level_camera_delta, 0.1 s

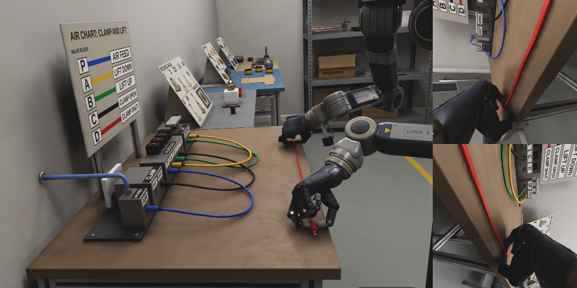R 227 431 1225, 4 74 68, -99 -6 12, 2, tips 17 34 106, 19 58 107, 6 44 70, -10 40 62, -21 39 56. L 160 431 672, -12 74 -66, 99 6 -12, 2, tips 17 -33 106, 18 -58 108, 7 -44 68, -9 -40 60, -20 -39 55. Base. Camera 1282, -3 32 95, 100 9 0

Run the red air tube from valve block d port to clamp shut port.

R501503500500500499499t503518490i503482489m500500497r500500497l501501499 L500503499500500499498t503482490i505519488m500500498r500500498l501500499
